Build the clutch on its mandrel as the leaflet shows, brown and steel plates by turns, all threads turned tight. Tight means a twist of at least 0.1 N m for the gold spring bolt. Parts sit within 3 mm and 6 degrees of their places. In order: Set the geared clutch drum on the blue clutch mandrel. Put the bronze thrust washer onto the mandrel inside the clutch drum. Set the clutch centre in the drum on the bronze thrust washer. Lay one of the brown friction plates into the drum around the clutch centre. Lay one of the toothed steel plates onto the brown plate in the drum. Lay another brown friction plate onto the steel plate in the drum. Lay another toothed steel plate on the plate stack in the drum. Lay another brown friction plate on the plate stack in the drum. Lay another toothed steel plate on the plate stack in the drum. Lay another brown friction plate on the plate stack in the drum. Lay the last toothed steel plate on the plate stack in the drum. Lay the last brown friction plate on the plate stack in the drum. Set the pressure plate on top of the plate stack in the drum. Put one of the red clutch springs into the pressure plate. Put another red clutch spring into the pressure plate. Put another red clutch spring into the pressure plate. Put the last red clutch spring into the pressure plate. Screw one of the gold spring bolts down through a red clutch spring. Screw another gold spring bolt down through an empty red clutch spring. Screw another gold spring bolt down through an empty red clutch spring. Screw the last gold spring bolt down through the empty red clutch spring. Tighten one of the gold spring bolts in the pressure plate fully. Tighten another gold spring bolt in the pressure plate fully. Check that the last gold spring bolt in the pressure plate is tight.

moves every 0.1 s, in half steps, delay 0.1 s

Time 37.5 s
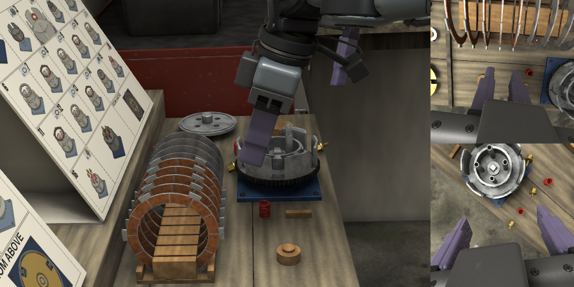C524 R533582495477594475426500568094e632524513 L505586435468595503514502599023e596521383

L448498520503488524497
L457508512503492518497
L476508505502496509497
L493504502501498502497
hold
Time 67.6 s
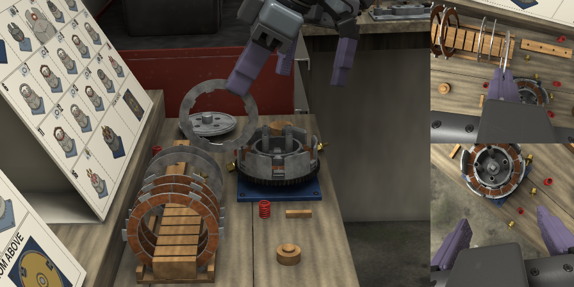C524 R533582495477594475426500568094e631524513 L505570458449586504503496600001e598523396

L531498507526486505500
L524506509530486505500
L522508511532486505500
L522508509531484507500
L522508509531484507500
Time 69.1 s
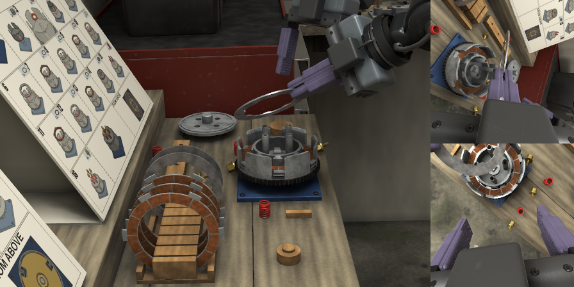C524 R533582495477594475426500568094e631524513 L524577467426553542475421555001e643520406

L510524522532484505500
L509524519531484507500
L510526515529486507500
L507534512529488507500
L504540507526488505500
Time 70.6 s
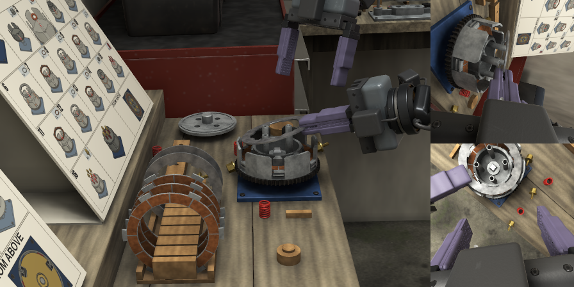C524 R533582495477594475426500568094e632524513 L528592473413528542475404512001e637520414

L500520500e482504497
L499518502500500500510e485504502
L500512500500500500507
hold
hold
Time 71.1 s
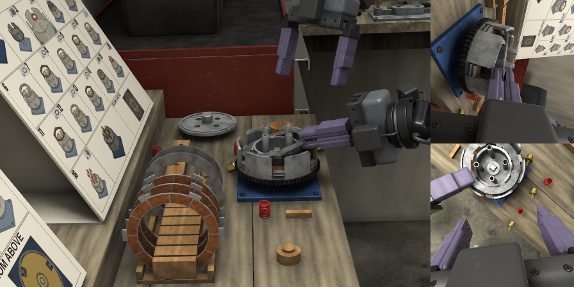C524 R533582495477594475426500568094e632524513 L528596473413527542475404511009e633522413

L503502497
L517496491
L531490486
L528494490
hold
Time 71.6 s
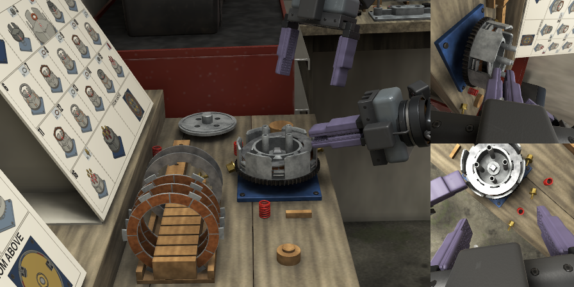C524 R533582495477594475426500568094e631524513 L532595471413528541475404511006e637521412

hold
hold
L487496486486504498500
L474492474471510498500
L470490468466512496500
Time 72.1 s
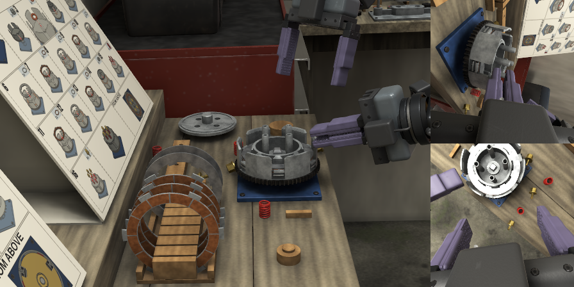C524 R533582496477594475426500568094e632524513 L531594469414531541475405519006e638521411

L472492469466510494503
L471492471468510495500
L469492470468512497500
L468490468468512497500
L470490466468510495500
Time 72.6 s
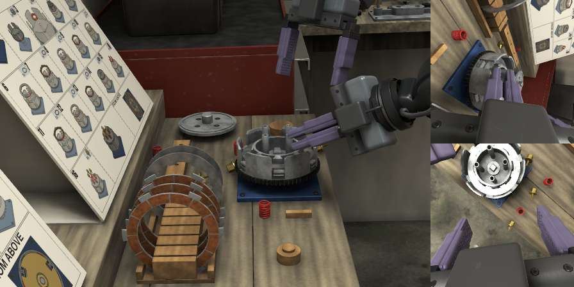C524 R533582495477594475426500568094e632524513 L523592461420546538475416548006e637522403

L472492469469512493500
L470492468467512492500
L470490466467512492500
L470490468469512493500
L470492466471512493505
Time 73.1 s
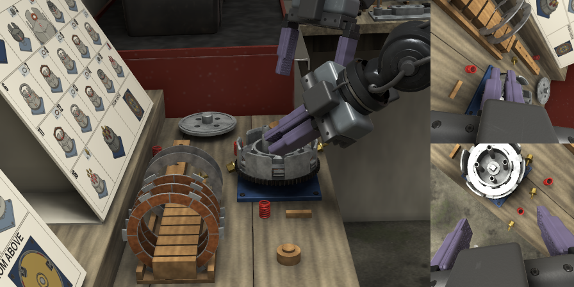C524 R533582495477594475426500568094e632524513 L514590451428563529477439576009e631523397

L470490466471512492503
L470490466469514491500
L468490466471514492500
L469490464471514492500
L471490464472514490500
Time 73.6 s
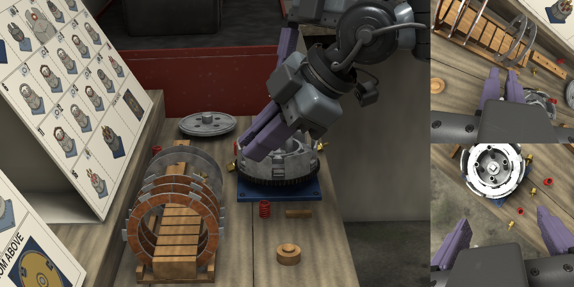C524 R533582495477594475426500568094e632524513 L506587441437575518485465592012e620524392

L470490466472516490500
L468490466472516490500
L469488464474516490500
L470490466476516491503
L471502473482514491500
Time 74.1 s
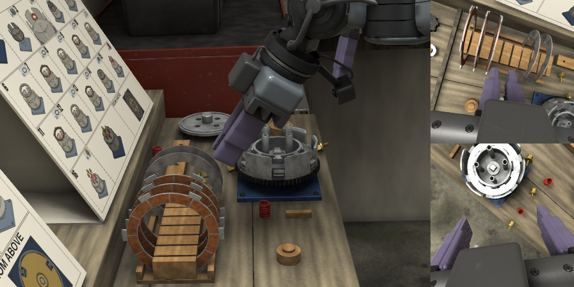C524 R533582495477594475426500568094e632524513 L497584431446584506498491600012e607523387

L472510481486512492500
L482508491
L495502496498502499503
hold
hold
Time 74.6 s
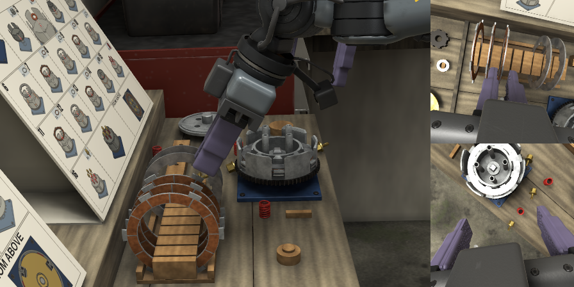C524 R533582495477594475426500568094e632524513 L493585428450587502505500600015e600522386

hold
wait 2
L492514500
L485526500
L483528501
L485526502
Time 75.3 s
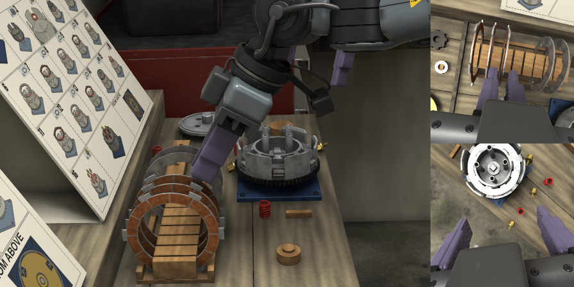C524 R533582495477594475426500568094e632524513 L491588428450587502504500600015e598522387

L489516501
hold
hold
L500500500500500500485
hold
hold
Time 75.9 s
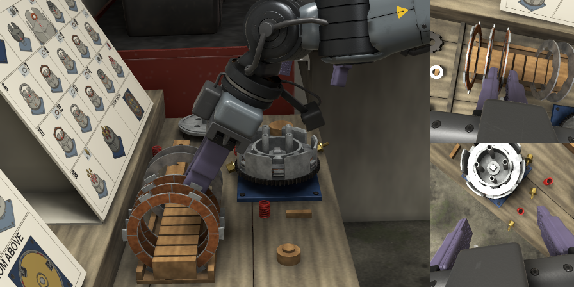C524 R533582495477594475426500568094e632524513 L489592428450587502504500600015e596522389

hold
hold
hold
L502494499
L508462500
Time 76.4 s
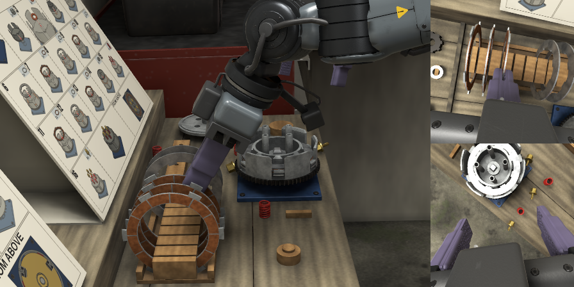C524 R533582495477594475426500568094e632524513 L489592428450587502504500600002e596522389

L517432499
L532424497e532502470
L551430498502500501500
L563442500504498501500
L566452503508496500500
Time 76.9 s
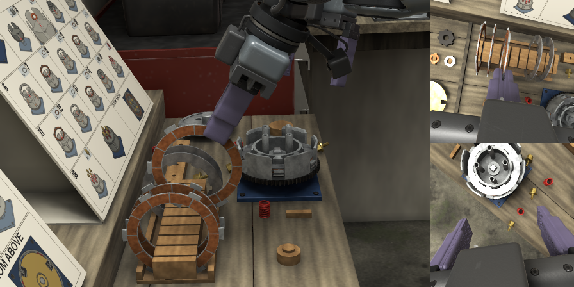C524 R533582495477594475426500568094e631524513 L498574428450586503504499600002e603522383

L557468511514494502500
L546484520520492502500
L534498527526490504500
L524506530530488505500
L522508531532488505500
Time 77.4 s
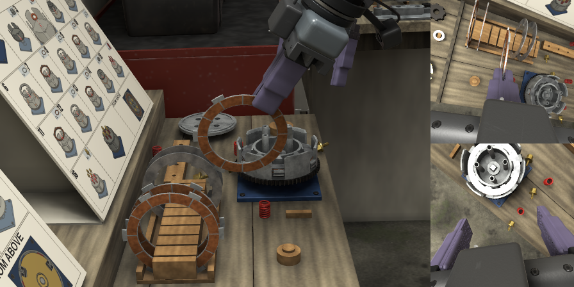C524 R533582495477594475426500568094e631524513 L511568432447584515497481598002e621523384

L522510531532488505500
L524510530532486505500
L524508530532486503500
L522508531532488503500
L520508533532488505500
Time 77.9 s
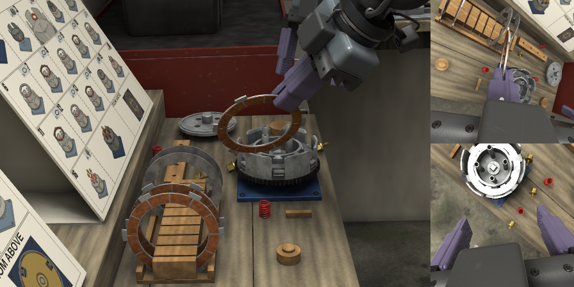C524 R533582495477594475426500568094e631524513 L518571441441574532486451586002e635522397

L521510535534488506500
L520514537534488506500
L517516541532488505500
L515518542532486503500
L513522548532486503500
